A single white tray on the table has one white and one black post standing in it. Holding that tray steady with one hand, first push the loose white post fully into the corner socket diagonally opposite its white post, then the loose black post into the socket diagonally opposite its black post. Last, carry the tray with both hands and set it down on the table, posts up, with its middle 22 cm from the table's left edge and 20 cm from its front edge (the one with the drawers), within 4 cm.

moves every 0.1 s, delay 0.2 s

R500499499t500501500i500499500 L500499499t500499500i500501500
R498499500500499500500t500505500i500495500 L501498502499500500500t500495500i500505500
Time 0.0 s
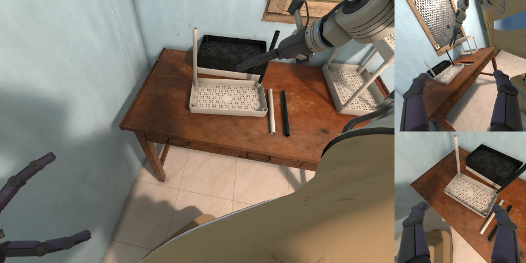C555 R544573362463573557588508547126t500426646i500574647e594477296 L443579272581507558552535422126t500575646i500426647e393588179

R496499502501497499500t500506500i500494500e503504506 L503496508496501500500t500494500i500506500
R492500505501495498500t500505501i500498501e506508509 L505494515493502500500t500495501i500503501
R489500508502493497500t500505501i500493502e508512513 L506492520490502500500t500495501i500508502
R487501509503491497500t500509500i500490500e509514514 L507491523489501501500t500491500i500511500
R487500509503490497500t500509499i500491499e510515515 L507490524489501502500t500491499i500510499
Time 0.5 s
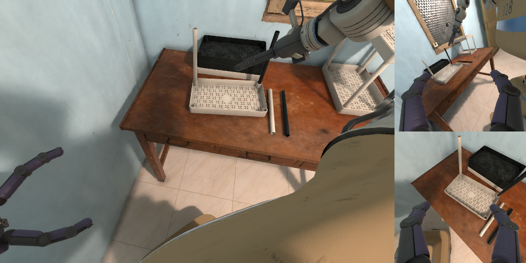C555 R541574365461574556585505553120t500432647i500569648e596480300 L444577278583512555551527418120t500568647i500432647e390588188

R487501509503489497500t500508499i500493498e510517516 L507491524488500503500t500492499i500508498
R487500509504489496500t500506499i500492499e509518516 L507491523488499504500t500494499i500508499
R486500509504489496500t500505500i500490500e505516515 L508491523488498505500t500495500i500511500e488478538
R486500509504489496500t500506500i500489500e499511515 L507491523489498506500t500494500i500506500e487472536
R486500509504488497500t500507500i500488500e495507514 L506491523490497506500t500493500i500511500e491472535
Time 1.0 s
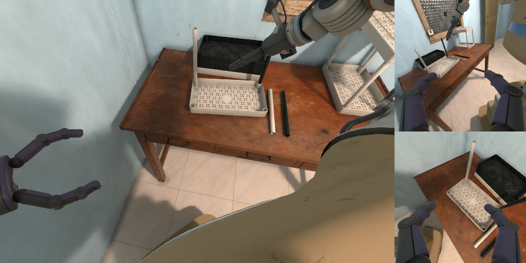C555 R534575370456573552573496568092t500445646i500553647e600488307 L448573291581527551550512414091t500555646i500448647e385581209

R486500508505488497500t500507500i500490500 L507491523490496505500t500492500i500506500e496473535
R487500508505488497500t500507500i500489500 L508492523490496505500t500492500i500512500e498471534
R486501509505488497500t500507500i500494500 L508492523491495506500t500493500i500506500e499468532
R486501509505488497500t500507500i500489500 L507493523492495506500t500493500i500512500e502470530
R486500508504489497500t500507500i500494500 L507493523493494506500t500493500i500506500e505472529
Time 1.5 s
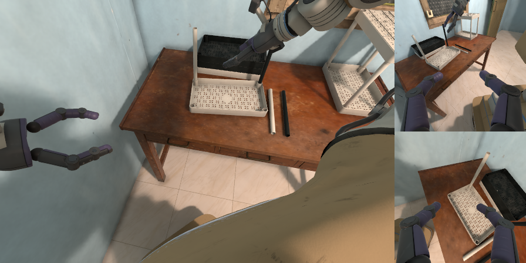C555 R526576375450572548557486581067t500455646i500538647e598491314 L452571304575544549554502416067t500544646i500461647e382566226

R486499508504489497500t500511500i500488500 L508493523494494506500t500489500i500512500e508474528
R486500508505490497500t500512500i500494500 L508492523496494506500t500488500i500506500
R486500509505490497500t500512500i500487500 L507493523498494506500t500488500i500512500
R486500509505491497500t500512500i500494500 L507494523500495506500t500489500i500505500
R488500507504492498500t500507500i500494500 L507495519502496505500t500495500i500505500
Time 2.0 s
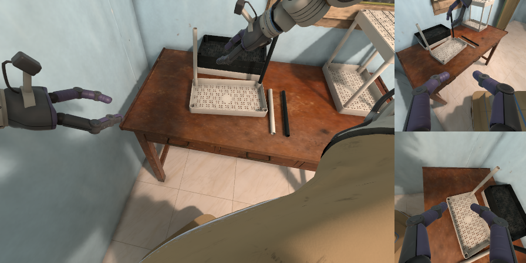C555 R519577380445572543539476589040t500470646i500526647e592493320 L455568317565556551562500422040t500529646i500472647e387553240

R491500504503494499500t500505500i500496500 L506495514503497504500i500501500
R495499501502497499500t500502499i500496499e490499504 L503496507502498503500t500497499i500507498
Rt500505498i500491497 Lt500499500i500501500
Rt500502500i500496499 Lt500496499i500506499
Rt500505499i500493498 Lt500501500i500499500
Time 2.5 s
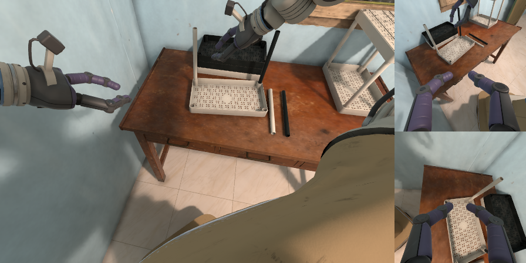C555 R515578382443571542530471591022t500479645i500518646e587492322 L457566323559559555565505425026t500522646i500480646e391549245

Rt500498501i500503501 Lt500497499i500505499
Rt500499501i500504502 Lt500500501i500498501
Ri500505502
R500497498i500503501 L500498497
hold
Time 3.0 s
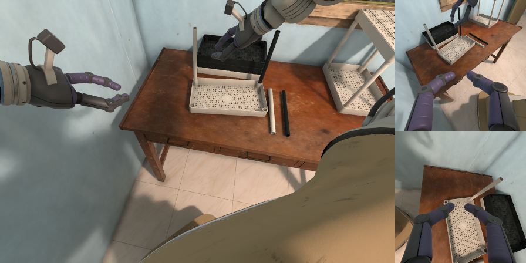C555 R515578382443571542531471591021t500480646i500518647e588493322 L457566324559559555565505425024t500521646i500480646e391549246

R501497498 L500498497
hold
R500498498
hold
R500501498 L499501498
R500506498e499509503 L499506498e501510501
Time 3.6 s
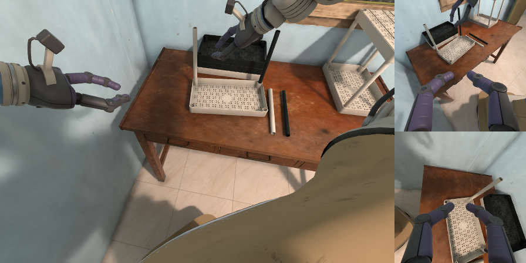C555 R515577382443571542531471591022t500480646i500519647e588492322 L457566323559559555565506425026t500521646i500479647e391549245

R500512498e499515502 L500512499e502518502
R500517499e498520502 L500517499e502523503
R500521499e497522503 L500521499e502526502
R500525498e497525505 L500526498e501530501
R499525498e497524504 L500526498e501529501
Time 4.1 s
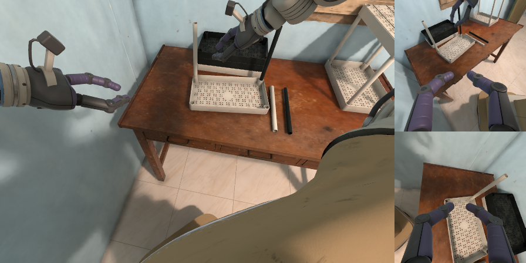C555 R515578382443571542531471591022t500480646i500519647e588493322 L458567323559559555565505425026t500521646i500479647e392551246

R499523498e497524504 L500524498e501527501
R500519498e498521502 L500520498e501524502
R500519498e498521502 L500519498e500523502
R500520499e497522503 L500521498e500524502
R500520499e497522503 L499520499e500523502
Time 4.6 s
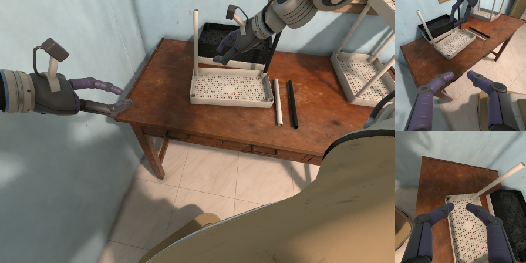C555 R516579381443571542531471591022t500480646i500519647e589493322 L458568322559559555565506425026t500521646i500479647e392553245

R500518499e498521502 L500519499e500522502
R500519498e497521502 L500519499e500522502
R500520498e497521502 L500519498e500523503
R500520499e497521502 L500519498e500524503
R500519499e497521502 L500520499e500524503
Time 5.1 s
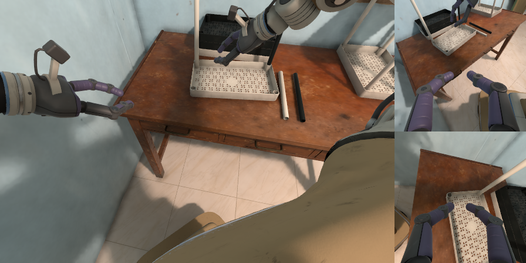C555 R517579379443571542531471591022t500480646i500519647e589492321 L459568320559559555566505425026t500521646i500479647e393554245

R500522498e497523503 L500523499e500526502
R499521498e497522503 L500521498e499525502
R500519499e497521502 L500519498e499523502
R500519499e497521502 L500520498e499524503
R500520499e497521502 L500521499e500525503
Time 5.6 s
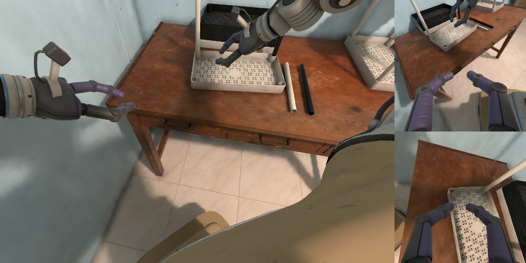C555 R518579378443571542531471591022t500480646i500519647e589492319 L460568319559559555566506425026t500521646i500479647e394555244

R500520499e497521502 L500520499e499524503
R500517498e497520501 L500518498e499522503
R500515498e497518499 L500515498e499521504
R500509498e497513499 L500509499e500514504
Re498507500
